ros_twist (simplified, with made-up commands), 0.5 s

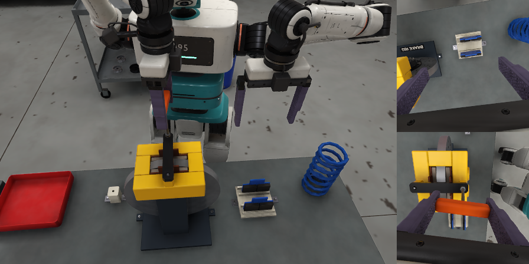R 417 9 1207, 0 0 -100, -100 -5 0, 83. L 368 254 1161, 0 0 -100, -20 98 0, 128. Base. Camera 883 148 1641, -68 -9 -73, -12 99 0

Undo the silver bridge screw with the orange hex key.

right_twist: {linear: {x: -0.001, y: 0.000, z: -0.007}, angular: {x: 0.00, y: 0.00, z: 0.30}}
right_gripper: {position: 0.073}
left_twist: {linear: {x: 0.000, y: 0.000, z: 0.000}, angular: {x: 0.00, y: 0.00, z: 0.00}}
left_gripper: {position: 0.128}
cmd_vel: {linear: {x: 0.000, y: 0.000}, angular: {z: 0.000}}
